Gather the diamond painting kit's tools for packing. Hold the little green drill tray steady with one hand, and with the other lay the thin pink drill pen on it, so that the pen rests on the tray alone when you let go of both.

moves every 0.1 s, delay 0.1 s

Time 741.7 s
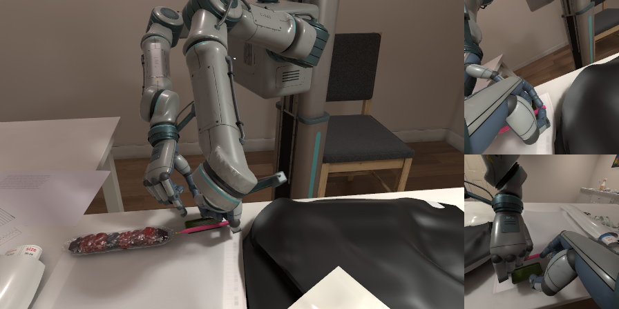C529 R475603383550583477463496407021t515520622i515575623m506536587r491532578l482533570e449536498 L497613378515599506535500406000t518462604i520446603m507468574r492472567l483469558e488518419

Lm500499499l501500501
L500499502500502500500
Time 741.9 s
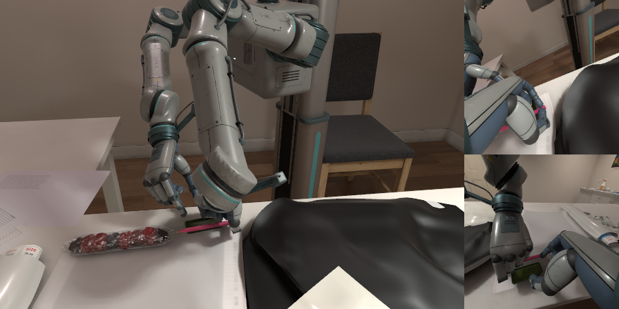C529 R475603383550583477463496407021t515520622i515575623m506536587r491532578l482533570e449536498 L497613378515599506535500406000t518462604i520446603m507468573r492471566l483469558e488518419

R499500500500499500500 L500498505500504499500m500500501
R498500500 L500499509500505498500
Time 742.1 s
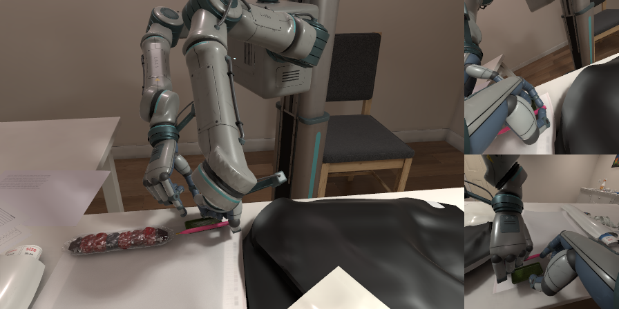C529 R475603383550583477464496407021t515520622i515575623m506536587r491532578l482533570e449537498 L497613379516599506533500406000t518462604i520446603m507467573r492471566l483469559e487518420

L501501511501506497500
R501504500500500499500 L501502510
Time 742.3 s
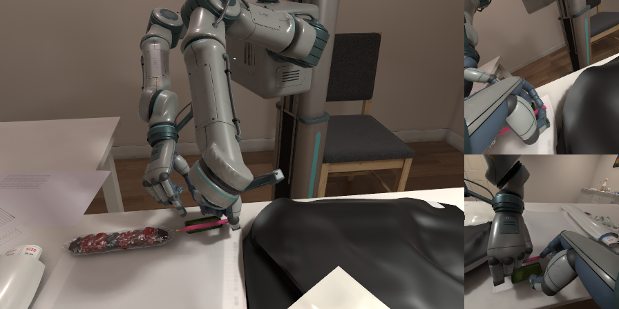C529 R474603383551583477464496407021t515520622i515575623m506536587r491532578l482533570e448537498 L497613381517598505529500404000t518462604i520446603m507467574r492471566l483469559e486517422

R503508498 L500502507
R507511495e504514496 L500501504
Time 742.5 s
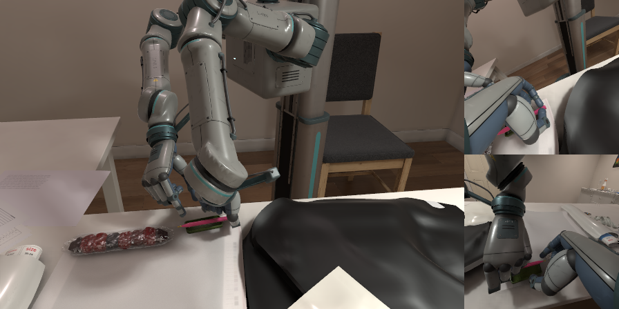C529 R475604383551583477464497407021t515520622i515575623m506536587r491532578l482533570e449539498 L497613383519598505527500404000t518462604i520446603m507467574r492471566l483469559e485517423

R509513494e507517495
R508512495
